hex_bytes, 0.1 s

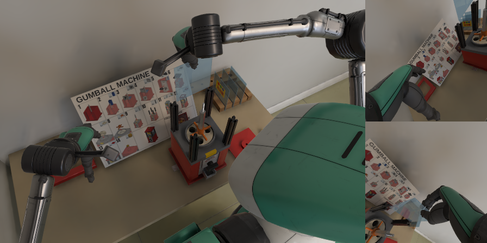R 27 474 503, 23 95 22, -49 -8 87, 0, tips 15 38 124, 24 51 125, 6 51 125, -10 43 56, -22 42 51. L -227 608 300, -1 100 0, 9 0 -100, 96, tips 15 16 121, 21 -108 123, 4 -110 123, -13 -111 119, -28 -108 100. Base. Camera 925, 1 83 56, 100 -1 0

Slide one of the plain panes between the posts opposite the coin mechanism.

8158078148017E381BFFD800800800800800800800800800800800800800800800800800800800800800000800800800800800800800800800800800800800800800800800800
